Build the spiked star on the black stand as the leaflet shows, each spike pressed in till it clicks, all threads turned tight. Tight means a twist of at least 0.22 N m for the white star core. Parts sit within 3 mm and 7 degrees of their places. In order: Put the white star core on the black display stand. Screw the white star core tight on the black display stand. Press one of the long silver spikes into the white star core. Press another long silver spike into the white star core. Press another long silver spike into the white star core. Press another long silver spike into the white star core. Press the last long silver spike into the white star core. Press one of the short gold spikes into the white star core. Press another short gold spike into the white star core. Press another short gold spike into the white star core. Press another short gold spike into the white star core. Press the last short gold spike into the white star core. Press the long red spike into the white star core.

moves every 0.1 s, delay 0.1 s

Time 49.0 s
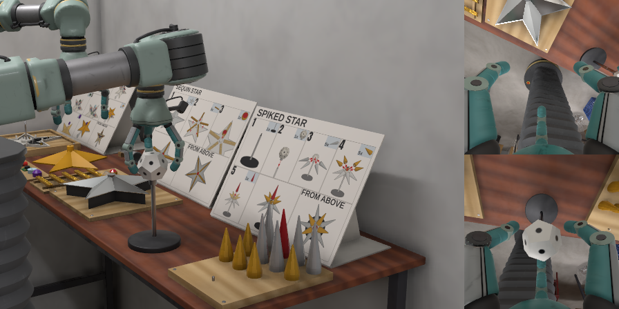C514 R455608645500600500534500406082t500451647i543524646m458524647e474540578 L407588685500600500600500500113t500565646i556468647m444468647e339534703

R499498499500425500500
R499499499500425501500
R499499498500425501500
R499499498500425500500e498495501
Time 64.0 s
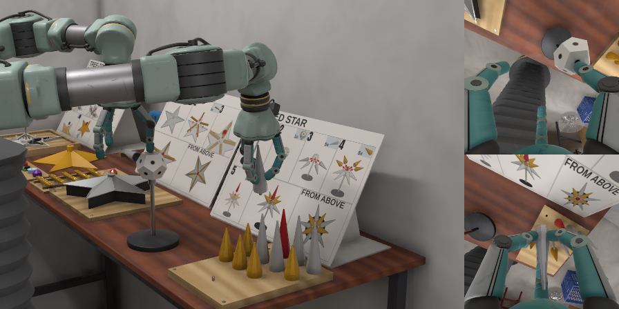C514 R512608625508598519555512417017t500485645i514509645m484509646e482544551 L438599646500600501600500500113t500565646i556468647m444468647e378541683

R458508490530497488500 L495513501
R454509489533497486500 L495514501
R453510489534497486500
R458509491530497488500
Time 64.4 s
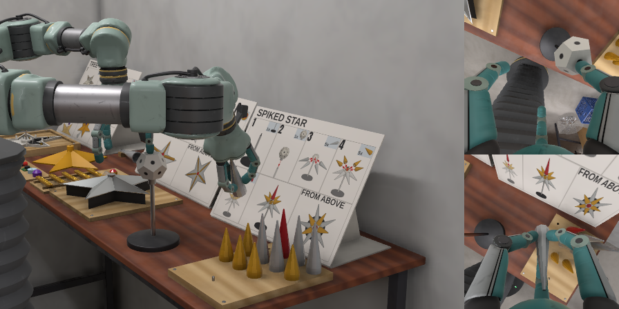C514 R499611622521584551560530426017t500485645i515509645m485509646e483553526 L437600646504600501600496500115t500567645i556468647m444468647e377544685

R465507494524497491500 Lt500497502
R472505496519498493500 Lt500496502
R474505498517498493500e487532477
R476504501514498494500e486541483 Lt500496502
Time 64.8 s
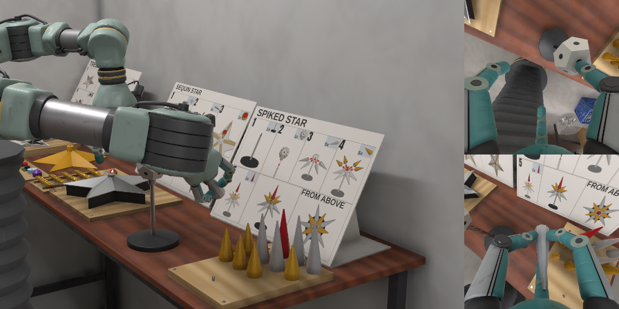C514 R488613620527563572566542438017t500485645i515509645m485509646e478563510 L437600646506600500600494500114t500567646i556468647m444468647e376544686

R479502504511497495500e483552488
R486501502508498497500e480555490 Lt500496502
R492502498506500497500e475558490
R494501498505500498500e473558493 Lt500495502
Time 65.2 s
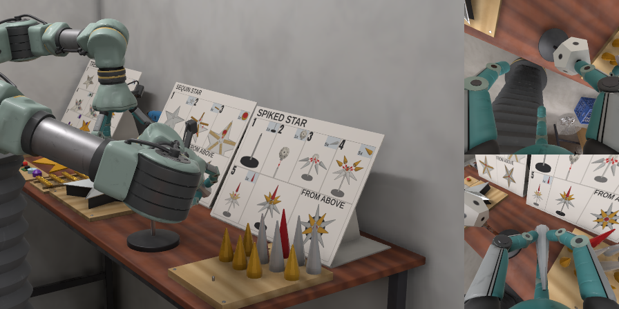C514 R482613621528552580570546446017t500485645i515509645m485509646e473578505 L437600646506600500600494499114t500566647i556468647m444468647e376544686

R494501499505501497500e470558497
R494501497505501498500e467556499 Lt500495501
R494502496505501497500e466552500
R493502497505501497500e467546501
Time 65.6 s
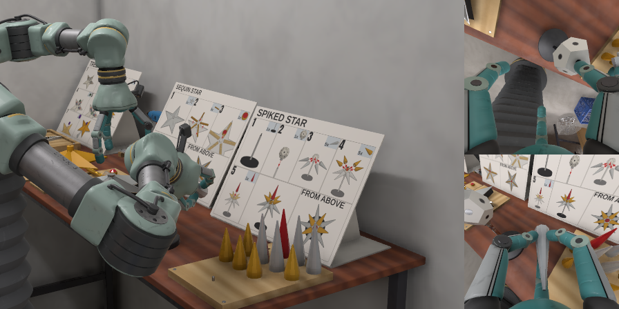C514 R480614620530547583571548448017t500485645i515509645m485509646e464597503 L438600646506600500600494499114t500566647i556468647m444468647e376544686

R493502498505501497500e469541504
R493501498505501498500e470536504
R493501499505500498500e472531504 Lt500495501
R492501499505500498500e473527503
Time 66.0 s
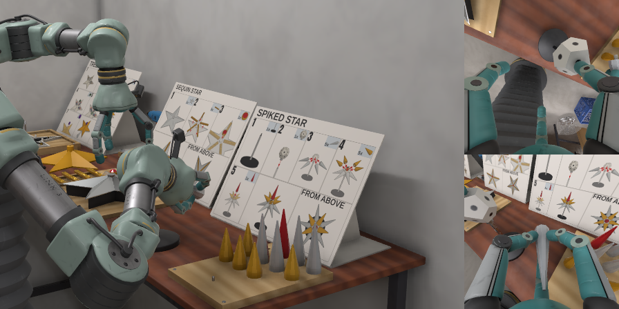C514 R478615619531541586572549450017t500485645i515509645m485509646e453611503 L438600646506600500600494499114t500566647i556468647m444468647e376544686

R490502499507500496500e469528503
R478505499515500493500t500524485m535483472e442542499
R464509497523499489500e411552497
R454511496529499486500e394549495
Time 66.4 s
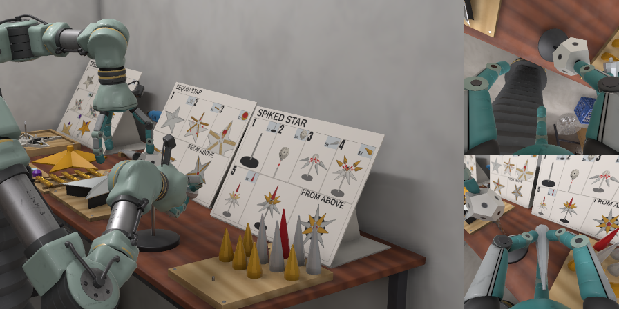C514 R473616619532530590575550456017t500485645i515509645m485509646e442621503 L438600646506600500600494499113t500565646i556468647m444468647e376544686

R453511494531500485500e404533492
R456510495530501485500e433515488
R460510496528502486500 Lt500494502
R463510498527502487500
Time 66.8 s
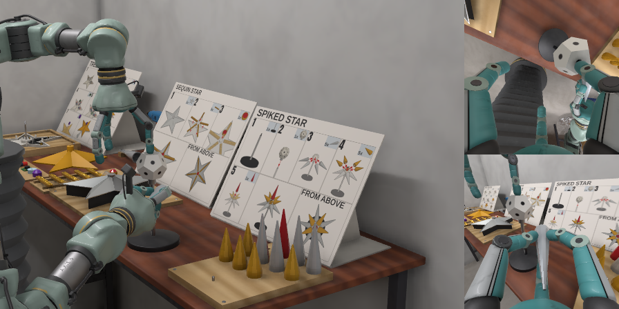C514 R458618618533493594583549475017t500485645i515508646m485509646e411634500 L437600646506600500600494499114t500566646i556468647m444468647e377545686

R466509505526502488500 Lt500493502
R469507513525501488500
R481502521518500491500 Lt500493501
R493499523
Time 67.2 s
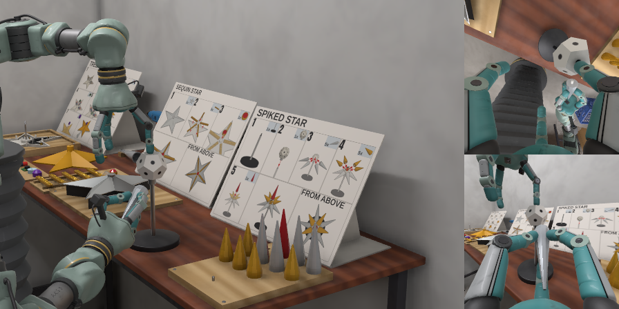C514 R447621619533462586589544486017t500485645i515508646m485510645e410634500 L438600646506600500600494499114t500566647i556468647m444468647e376544686

R501497518504500498500 Lt500493501
Ri467483474m534482473
R500498503500500500500 L496510500500499507500
hold
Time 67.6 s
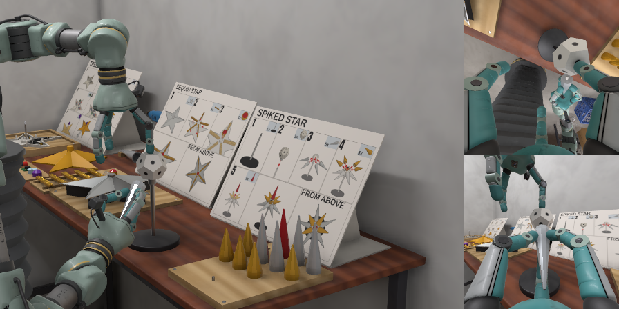C514 R446620624531456584590542489017t500485645i515508646m485510646e411637507 L438600646506600500600494499113t500565646i556468647m444468647e377544686

R500498500
hold
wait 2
R501500501
hold
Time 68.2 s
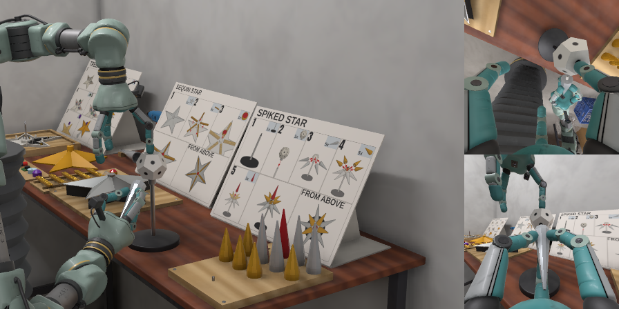C514 R447620624531456584590542489017t500485645i515509646m485509646e411637507 L438600646506600500600494500113t500565646i556468647m444468647e377545686

R501500501
hold
hold
R498496509501504502500
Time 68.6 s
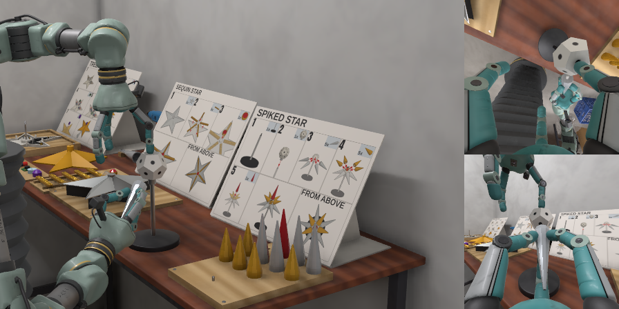C514 R447620625531456584590542489017t500485645i515509646m485509646e412637508 L438600646506600500600494500113t500565646i556468647m444468647e377545686

R498493517501507503500 Lt500492502
R499490522502507503500
R502490519 Lt500493502
R504491516500502501500t499524486i466483473m534482472 L496511501
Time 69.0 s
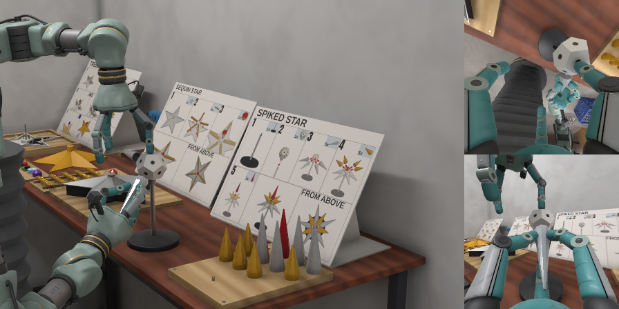C514 R447618630537456581588545484017t500485645i515509646m485509646e406640513 L438600646506600500600494500114t500566647i556468647m444468647e377544686

R505493512
R505493511
R505494510 L496511500
R505494511 L495511498
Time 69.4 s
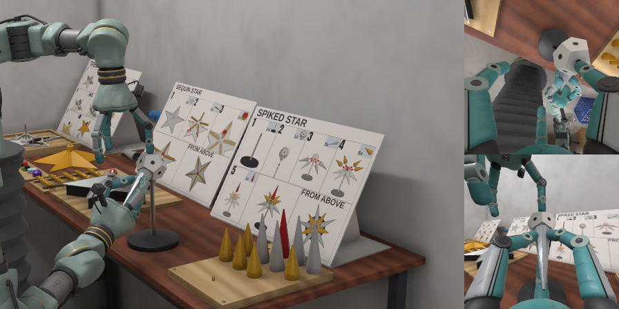C514 R448616634539456581588545483017t500485645i515509645m485509645e404642519 L438600646506600500600494500114t500566647i556468647m444468647e376545686

R506492513 L495511496
hold
Rt500526484i468482475m532481475 L495511496
Lt500488502
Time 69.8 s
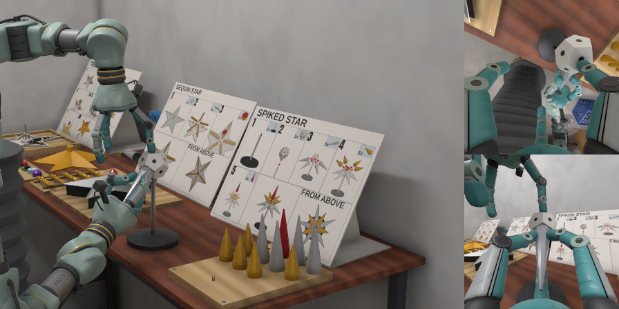C514 R449615635539456581587545482017t500485645i515508645m485509645e405642521 L437600646507600501600493502116t500570646i556468647m444468647e376545686

Lt500486502
Lt500485502
Lt500484502
R502497504 L495511497
R501499500 L496511499t500483502
R499501496 L496511500t500482501
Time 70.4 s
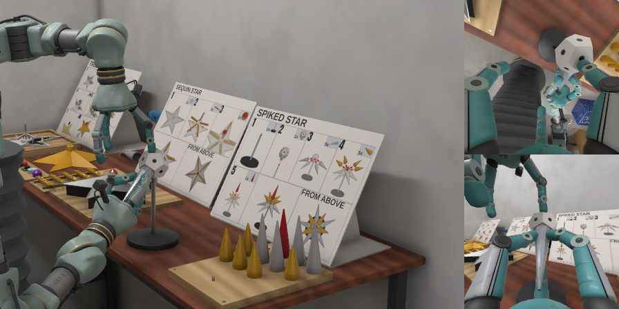C514 R449615635539456581587545482017t500485645i515508645m485509645e404642521 L437600646507600501600493503116t500570646i556468647m444468647e376545686

R499502493 L497511500t500483501
R499502494 L497511501t500485501
hold
hold
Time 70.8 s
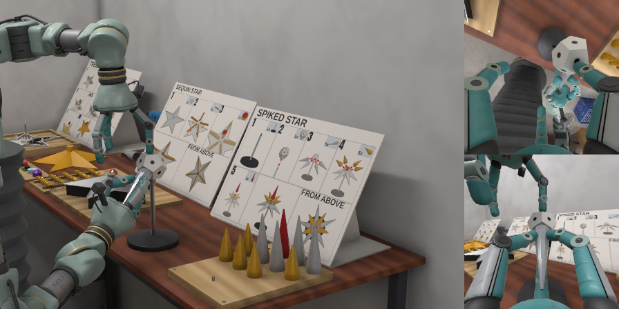C514 R448616634538456581588545483017t500485646i515508645m485509645e405642519 L438600646506600500600494500112t500564646i556468647m444468647e377545686

hold
Rt500521488i475486482m526485482
Rt500507497i491495496m510494496 Lt500489502
Rt500499500i501500500m499500500
Rt500498500i502501500m499501500
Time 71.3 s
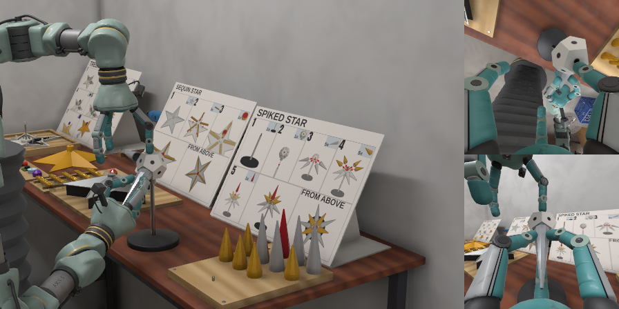C514 R448616634538456581588545483019t500483646i516508646m484509646e405642519 L438600646506600500600494499112t500564646i556468647m444468647e377544686

Rt500498499i502502499m498502499 Lt500490502
Rt500497499i503502500m498502499
Rt500491500i506504501m493504500
Ri506504501 Lt500490502
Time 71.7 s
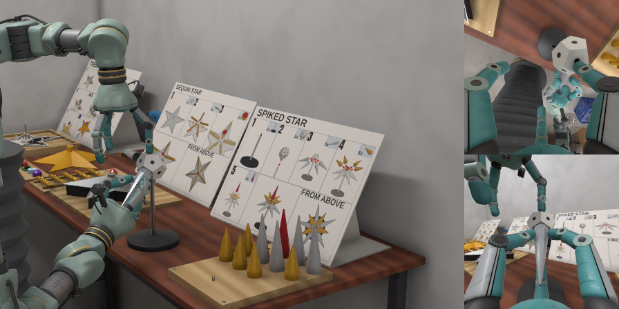C514 R448617633539456581588545483026t500479646i518510645m481511646e405642518 L438600646506600500600494499113t500564647i556468647m444468647e377544686

R499499500m496502501 Lt500491502
hold
R498500498i501501500
R494506489 Lt500492501
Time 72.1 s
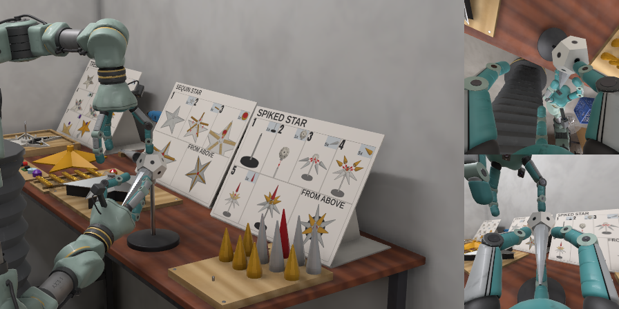C514 R448616633539456581588545483039t500472646i524513646m476514647e405642518 L438600646507600500600493499113t500564647i556468647m444468647e376544686

R489512478 L496509501
R486516471 L496501501
R488511478 L496492501t500493501
R493505488 L496490501
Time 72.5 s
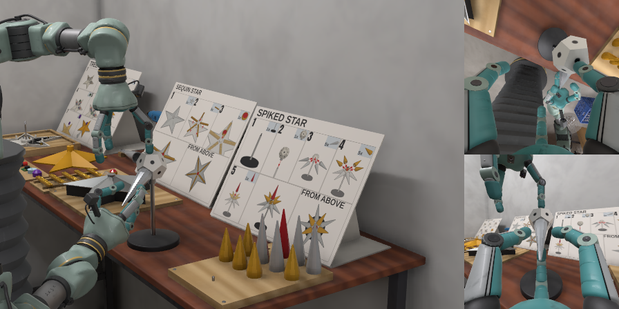C514 R445621626539456581587545483039t500472646i524514646m476514647e403640512 L438600646505600500600495499113t500564647i556468647m444468647e377544685

hold
Lt500503500
Lt500506499
Lt500506499
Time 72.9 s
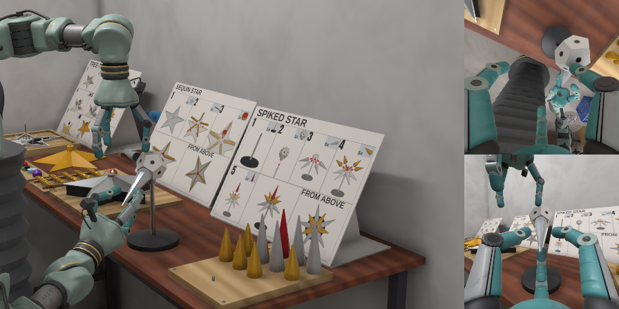C514 R444621625539456581587545483039t500472646i524514646m476514647e402639509 L437598646501600500600499500110t500560648i556468647m444468647e378541684

Lt500504499
hold
hold
R498499500
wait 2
R498501494500496500500 L504495499500489500500
R499504488500492500500 L510491498500476500500
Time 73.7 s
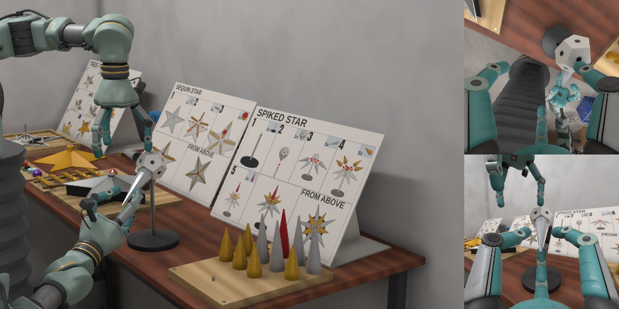C514 R444621624539456581587545483039t500472646i524514646m476514647e402639509 L437598646500600500600500500113t500565647i556468647m444468647e378541684

R501507477498488500500 L520491496500458500500
R506508470494487501500 L526494494500445500500
R522500471485489503500 L530498493500436500500e522514478
R539490477475493506500 L530500493500435499500
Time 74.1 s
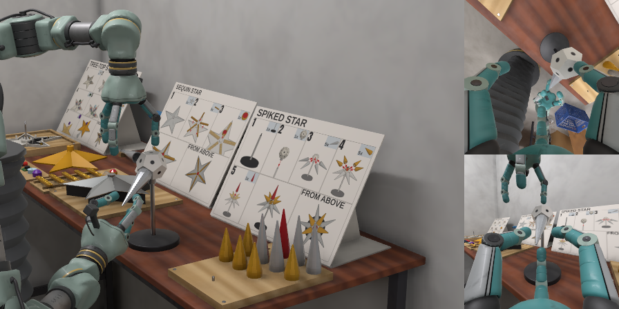C514 R444624619530458586589545491039t500472646i524514646m476514647e412634501 L442596645500600500593500538113t500565647i556468647m444468647e382541680

R552480484468495506500 L524509494500446499500
R554478486465496506500 L516519497500462499500
R555476487464495506500e549464485 L508529499500479500500
R556477487464494507500e567450490 L503533500
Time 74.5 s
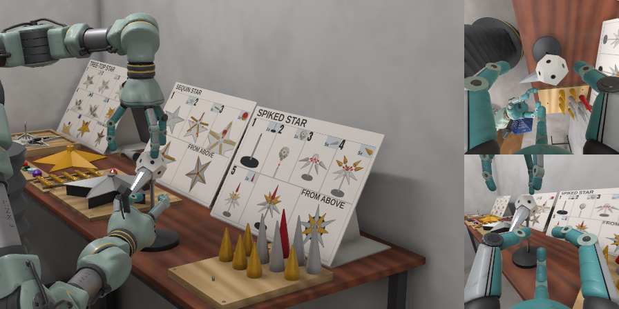C514 R460621613524489596587547483039t500472646i524514646m476514647e425623489 L451598643500600500551500586113t500565647i556468647m444468647e388547674

R558477488464494507500e585428494 L500531500
R559478488465494507500e586414501 L499525499
R556480488467494507500e572422510 L498515499500500499500
R552481487469494506500e555442520
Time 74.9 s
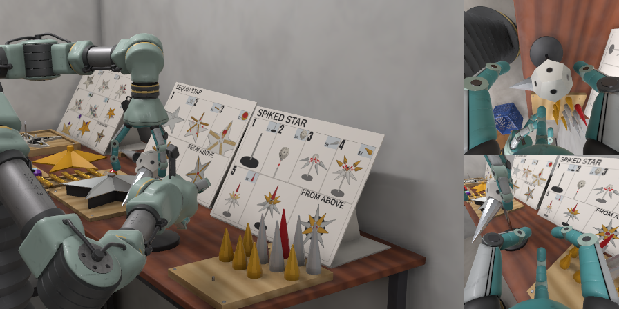C514 R479615609516530594585544471039t500472646i524514646m476514647e449603487 L453609643500600500544500590113t500565647i556468647m444468647e389555673

R548484488470494505500e543461529
R547487489470494504500
R549490490470494504500
R552494491469494503500 L499499500
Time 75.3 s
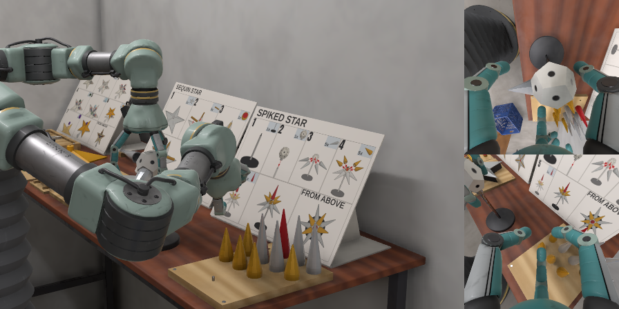C514 R496611605508561579585537463039t500472646i524514646m476514647e465585494 L452611643500600500543500590113t500565647i556468647m444468647e388556674

R553497491468494502500
R555501491466493500500
R556503491464493499500
R553505492466494499500
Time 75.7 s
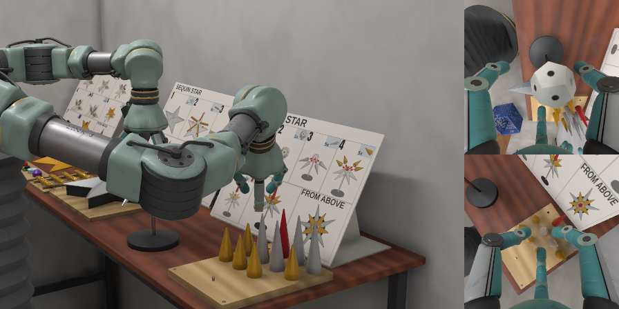C514 R514612601501585552587524458039t500472646i524514646m476514647e477576512 L453611643500600500543500590113t500565647i556468647m444468647e389556674

R548505493469495498500
R543506493472495498500
R537509494476495499500
R529510494480496499500
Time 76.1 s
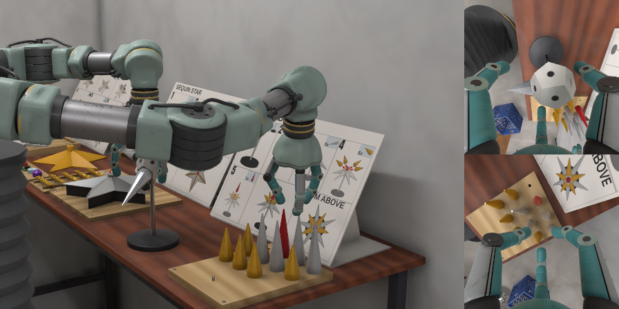C514 R532615598499598519591508459039t500472646i524514646m476514647e483565536 L453611643500600500543500590113t500565647i556468647m444468647e388556674

R517507496487498499500
R507503498
hold
hold
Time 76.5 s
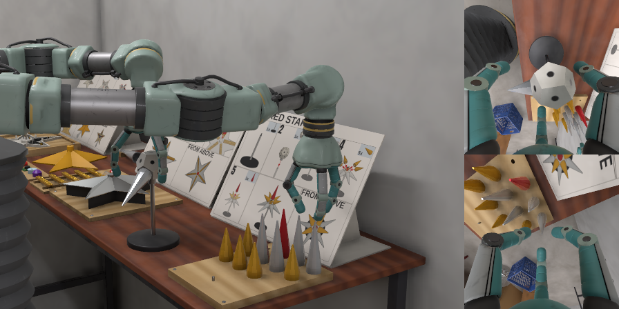C514 R540618596499600501592501461039t500472646i524514646m476514647e482559554 L453611643500600500543500590113t500565647i556468647m444468647e389556674

hold
hold
L498499501
hold
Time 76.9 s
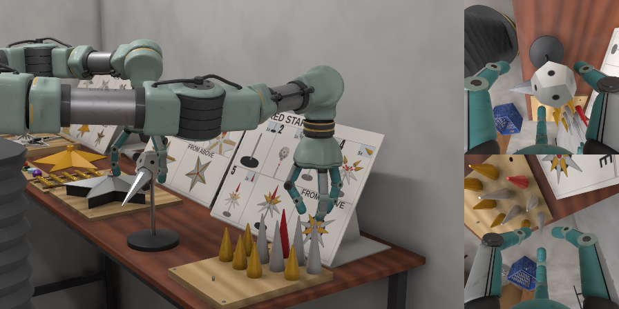C514 R540618596500600500592500461039t500472646i524514646m476514647e482560555 L453611643500600500544500590113t500565647i556468647m444468647e389556674

R495498500 L497499502
hold
hold
hold
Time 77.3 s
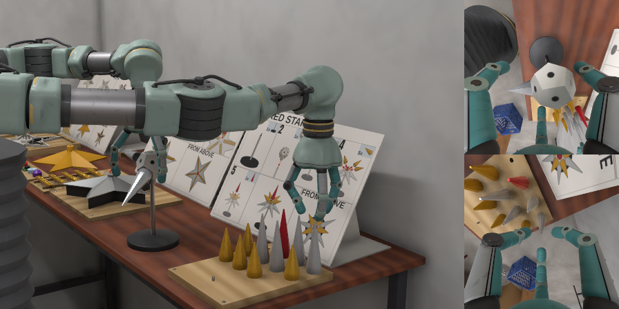C514 R540618597500600500592500461039t500472646i524514646m476514647e482560554 L452611643500600500543500590113t500565647i556468647m444468647e388556674

hold
R497510499 L499499499t500494500i496502500m504502500
R497522499
R497536498 L500499498
R497543499 Li496502500m504502500
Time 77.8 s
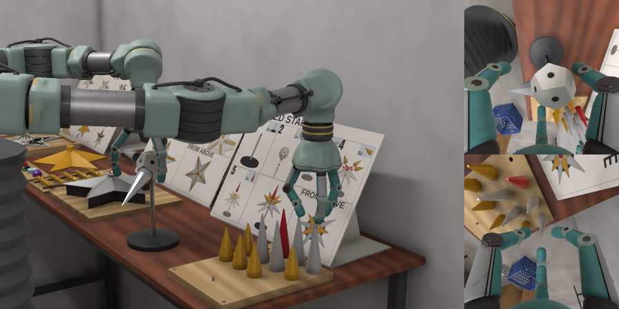C514 R540621596500600500592500461039t500472646i524514646m476514647e482561554 L452611643500600500543500590106t500561647i553469647m447469647e388556674

R497544499 L499499499i496502500m504502500
R497540499 Lt500504500i496502500m504502500
R497530499 Li496502500m504502500
R497521499 Li496502500m504502500
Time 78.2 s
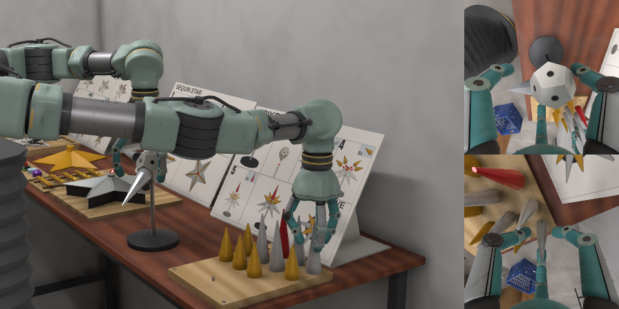C514 R540635596500600500592500461039t500472646i524514646m476514647e481569557 L453611643500600500543500590100t500561647i549471647m451471647e389556673

R496511499 Li496502500m504502500
Li496502500m504502500
Li496503500m504503500
Li496503500m504503500
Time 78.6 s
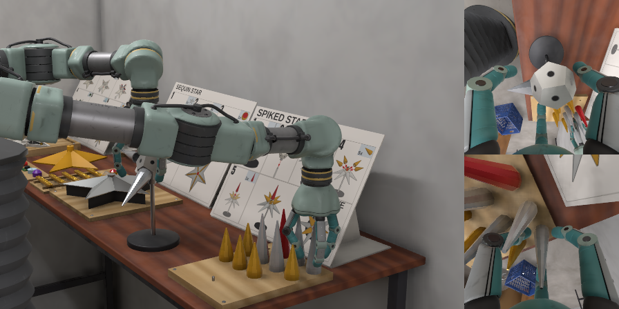C514 R540642596500600500592500461039t500472646i524514646m476514647e479572559 L453611643500600500543500590096t500564647i545474647m455474647e389556674

Li496503500m504503500
Li496502500m504502500
Li496502500m504502500
Li496502500m504502500
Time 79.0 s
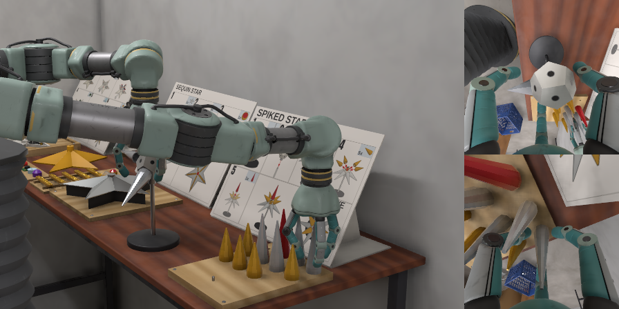C514 R540642596500600500592500461039t500472646i524514646m476514647e479572559 L453611643500600500543500590088t500564647i540477647m460477647e389556674

R496496498 Li496503500m505503500
L498498499i495503500m505503500
Li495503500m505503500
Li495502500m505503500
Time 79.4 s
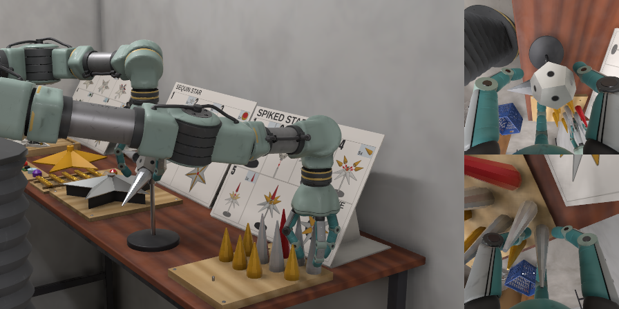C514 R540641596500600500592500461039t500472646i524514646m476514647e480572558 L453611643500600500543500590081t500564647i536480647m465480647e389556673

Li495503500m505503500
Li495503500m505503500
Li495503500m505503500
Rt500501500i499500500m502499500 Li495503500m505503500
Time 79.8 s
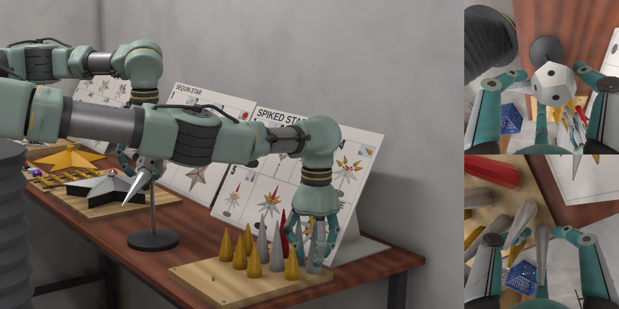C514 R540641596500600500592500461039t500472646i524514646m476514647e480572558 L453611643500600500543500590072t500564647i530483647m471483647e389556673

Rt500504500i496498500m505498500 Li495503500m505503500
Li495503500m505503500
Rt500504500i496498500m505498500 Li495503500m505503500
Rt500504500i496498500m505497500 Li495503500m505503500
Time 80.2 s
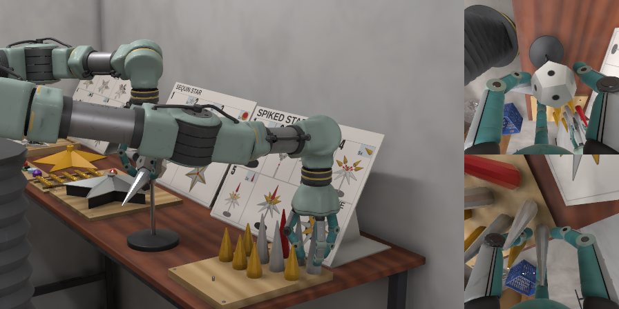C514 R540641596500600500592500461033t500475646i521512646m479512647e480572558 L453611643500600500543500590062t500564647i524486647m477487647e389556673

Rt500504500i496498500 Li499500500m505503500
Rt500504501i496498501m505497500 L499499500t500490500i494503498m505503498
Rt500504500i496498500m505497499 Lt500484500i487507494m512507494
Rt500505500i500499500m501500500 Lt500479499i479511489m519511489
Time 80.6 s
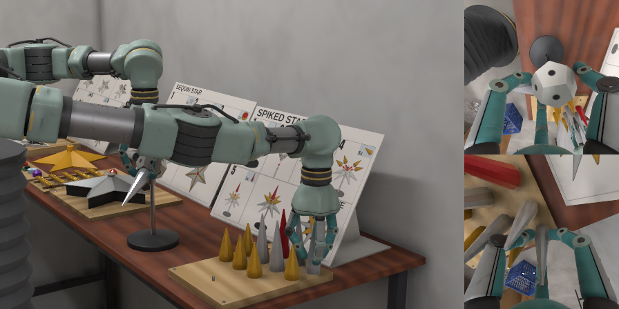C514 R540641596500600500592500461023t500480646i517510647m484509647e480572558 L453611643500600500544500590058t500562647i522487647m479488648e389556673

Rt500504498i494496497m506496497 Lt500478498i476514486m522513486
Rt500510495i485491492m515491492 Lm521513487
Rt500516492i478487487m522487486 Li477513487
Rt500516491i478488486 Li477512488m520513488
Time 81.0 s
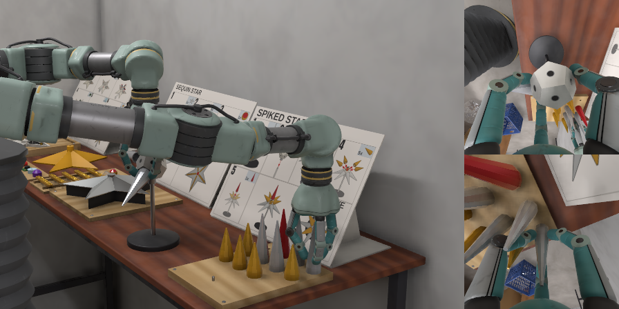C514 R540641596500600500592500461020t500482646i516509647m486508647e480572558 L453611643500600500544500590054t500558646i522488647m481488646e389556673

hold
Rt500516492 L498496499
R496493499 L498494499
R496487499i479488487 L498493499
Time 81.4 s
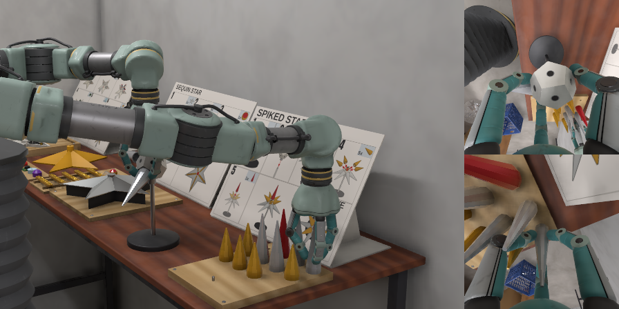C514 R540641596500600500592500461018t500483646i515509646m486508646e480572558 L453611643500600500544500590054t500558646i521488647m481488646e389556673

R496470499 L498491499
R496451499 L498489500501500500500
R496434499 L497489500501508500500t500481499i477514487m521512488
R496424499 L495490500501520500500
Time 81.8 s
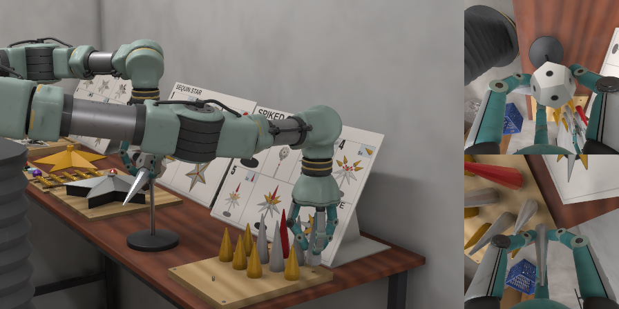C514 R540634596500600500592500461018t500483646i516509646m486508646e481568555 L453610643500600499544501590054t500557646i521486647m481488647e389556673

R496428499 L494493501500534499500
R495439499 L493490502500544499500
R496459499 L494491503501549499500i478513488
R496477499 L495492504501551499500
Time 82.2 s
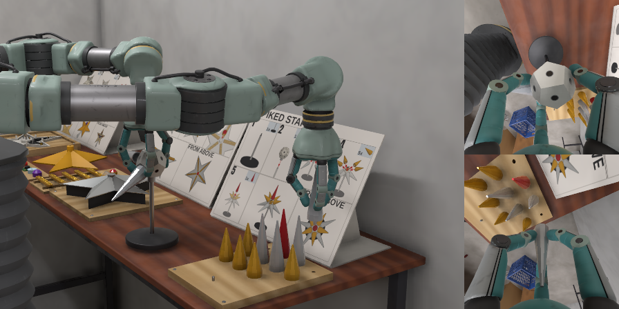C514 R540611596500600501592500461018t500483646i516509646m486508646e483555552 L452609643499600499569501572054t500557646i521486647m481488647e388553674

L495495503501549499500e498494502
L496495503500544499500e498496502
L497498502500532499500
L498500501
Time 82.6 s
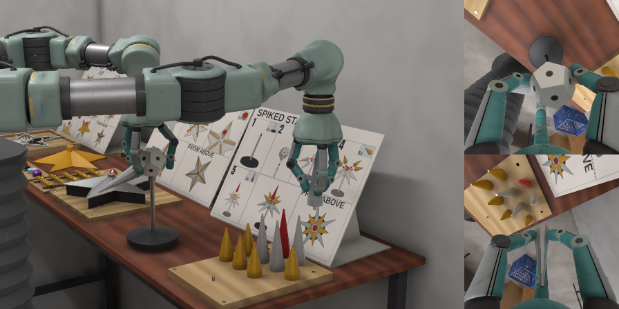C514 R540606596500600500592500461018t500483646i516509646m486508646e483552552 L451609644500600500597500524054t500557646i521486647m481488647e387550675

L498502501
L498501500
L498500500i477513487m521511488
hold
